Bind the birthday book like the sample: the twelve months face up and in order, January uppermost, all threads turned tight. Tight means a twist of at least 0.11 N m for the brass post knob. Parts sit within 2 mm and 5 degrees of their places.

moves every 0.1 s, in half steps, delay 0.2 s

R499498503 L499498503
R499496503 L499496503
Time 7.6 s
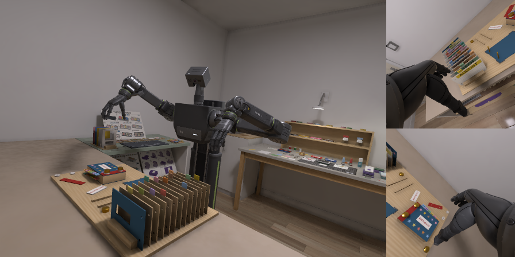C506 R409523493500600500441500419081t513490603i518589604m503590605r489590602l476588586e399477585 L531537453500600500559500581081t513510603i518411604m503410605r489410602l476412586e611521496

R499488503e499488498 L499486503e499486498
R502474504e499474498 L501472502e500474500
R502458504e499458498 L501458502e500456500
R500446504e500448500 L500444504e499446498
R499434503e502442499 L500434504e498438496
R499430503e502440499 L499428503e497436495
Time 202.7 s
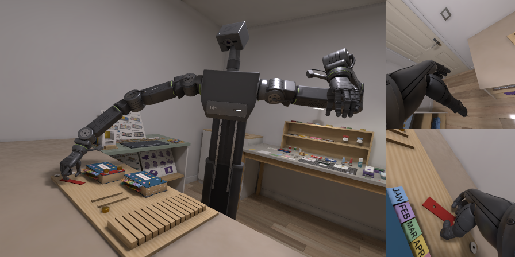C506 R378592460500600500479500402021t514516590i514562592m505537562r492533555l482533550e423500521 L609493403500600500528500596081t513510603i518411604m503410605r489410602l476412586e670477471

R505414509
R515414529
R527424555
R543438581
R550452598
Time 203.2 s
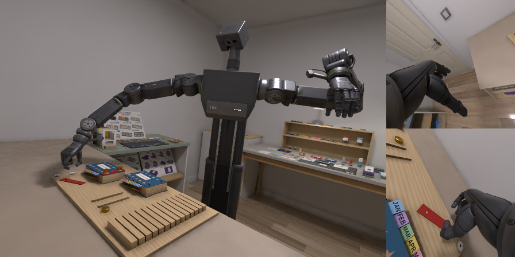C506 R379577462499600501479500402021t514516590i514562592m505537562r492533555l482533550e420485531 L609493403500600500528500596081t513510603i518411604m503410605r489410602l476412586e670476471

R547464593
R537474577499500498500
R524486550
hold
hold
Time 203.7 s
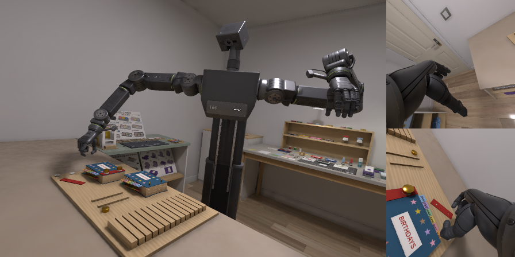C506 R388568479499600500479500402021t514516590i514562592m505537562r492533555l482533550e421470543 L609493403500600500528500596081t513510603i518411604m503410605r489410602l476412586e670476471

hold
hold
hold
R494506482
R485514461
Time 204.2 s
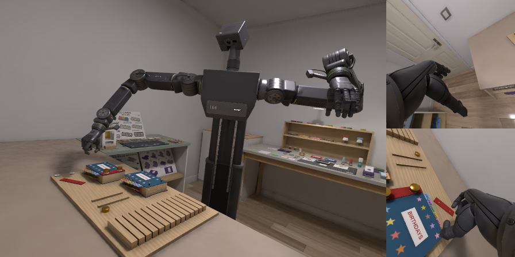C506 R389568481500600500479500402021t514516590i514562592m505537562r492533555l482533550e422470544 L609493403500600500528500596081t513510603i518411604m503410605r489410602l476412586e670476471

R470526429500498500500
R461536411
R460546409500498500500
R467556422
R478564449501500502500
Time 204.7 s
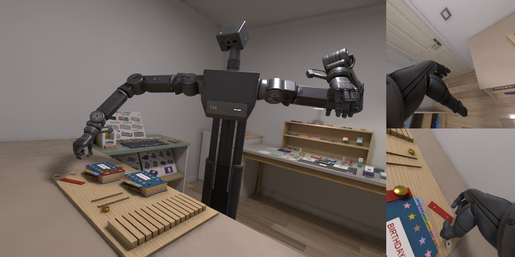C506 R383574467501600500481500402021t514516590i514562592m505537562r492533555l482533550e420481534 L609493403500600500528500596081t513510603i518411604m503410605r489410602l476412586e670476471

R488570471
R495566491e515570468
R500560497e518564478
R501546502e516550488
R501532502e513536490
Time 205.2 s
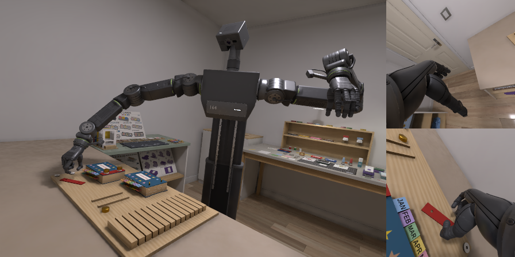C506 R380587460501600501481501402021t514516590i514562592m505537562r492533555l482533550e422496524 L609493403500600500528500596081t513510603i518411604m503410605r489410602l476412586e670477471

hold
R501506502
hold
hold
hold
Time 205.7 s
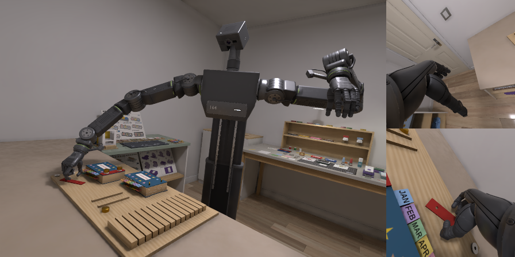C506 R380592460500600500481500402021t514516590i514562592m505537562r492533555l482533550e423501522 L609493403500600500528500596081t513510603i518411604m503410605r489410602l476412586e670476471

R498502501
R497506502
R495510504
R497512502
R500514503
R501512502e510522497
R501510502
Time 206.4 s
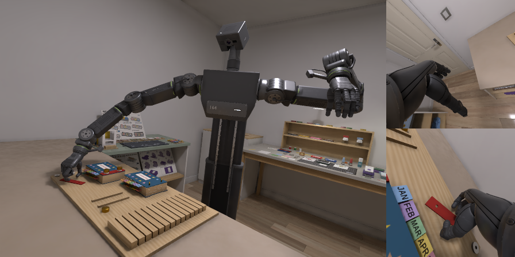C506 R379593461500600500481500402021t514516590i514562592m505537562r492533555l482533550e424503521 L609493403500600500528500596081t513510603i518411604m503410605r489410602l476412586e670476471

R501510502
R501508502
R503508500
R501506502
R502508503i500501500
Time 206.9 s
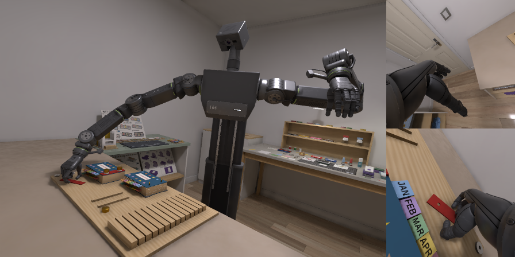C506 R379596460500600500481500402021t514516590i514562591m505537562r492533555l482533550e426506520 L609493403500600500528500596081t513510603i518411604m503410605r489410602l476412586e670476471

R501498502
Ri500501501
hold
hold
hold
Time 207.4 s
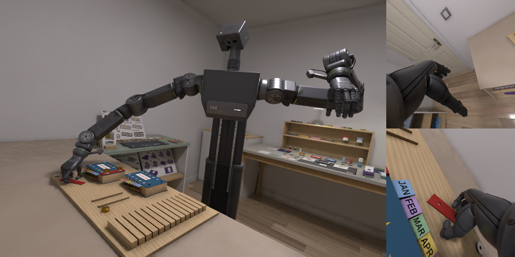C506 R379596460500600500481500402020t514516590i514562591m505537562r492533555l482533550e426506520 L609493403500600500528500596081t513510603i518411604m503410605r489410602l476412586e670476471

hold
R501500502t500501500i500500501
R501502502t500503499i500497499m500500499r500500499l501500499
R501504502t500505499i500496499m500500497r500500498l500500498
Rr500500497l501500498
Ri500497500m500500497l500500498
Rt500502500m500500497r500500498l500500498
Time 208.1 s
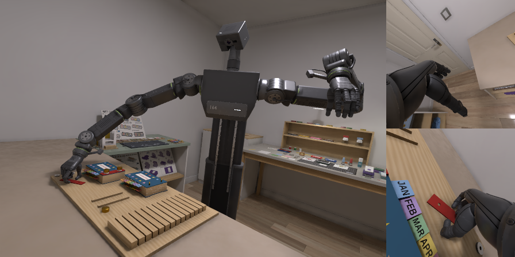C506 R379596460500600500481500402016t514520590i514560590m505537560r492533554l482533548e426507520 L609493403500600500528500596081t513510603i518411604m503410605r489410602l476412586e670476471

R501502504i500497500r500500498l500500498
Rt500502500i500497500m500500497r500500498l500500498
Ri500497500r500500498
Rt500502500i500497500r499501498l500501498
Rm500501499
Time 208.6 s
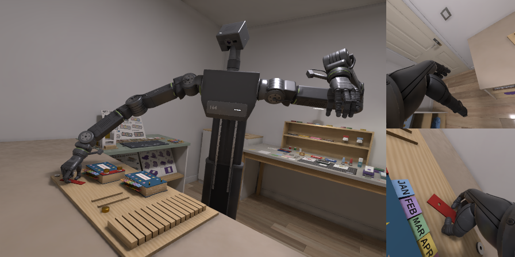C506 R379596460500600500481500402012t514523590i514558590m505537555r492533550l482533545e426507520 L610493403500600500528500596081t513510603i518411604m503410605r489410602l476412586e670476471

Ri500496500
R501500502r500501499
R501498502
R502494503t501503499r500501499
R502488503i501496499
R501472502
R500452500t500504499
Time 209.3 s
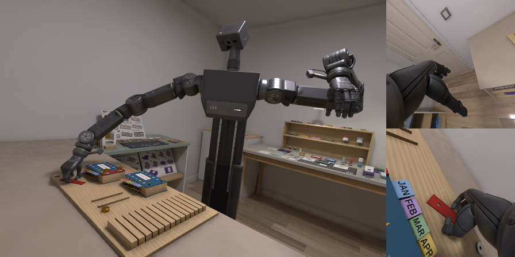C506 R379595461500600500481500402012t514523590i514557591m505538554r492535548l482534544e426506521 L609493403500600500528500596081t513510603i518411604m503410605r489410602l476412586e670476471

R501432502i500496499
R501420502
R514418502499494498500
R530422500499488498500
R566438497499478498500
